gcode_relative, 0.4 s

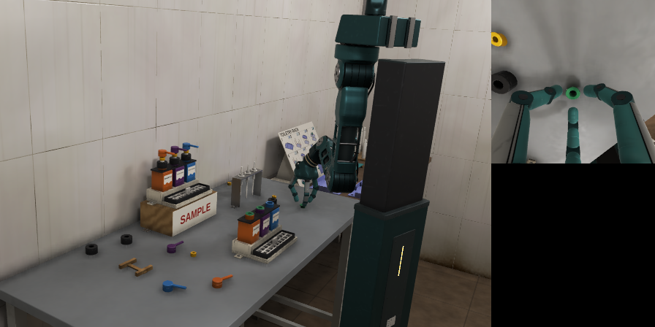R 357 -136 33, 0 0 -100, -93 -36 0, 40, tips 0 -29 153, 24 14 152, -25 14 153. Base. Camera -895 1267 702, 73 -63 -28, -64 -76 6

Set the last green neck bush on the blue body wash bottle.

G91 G1 X0.2 Y-0.1 Z-15.0 A0.0 B0.0 C0.0 S40.5
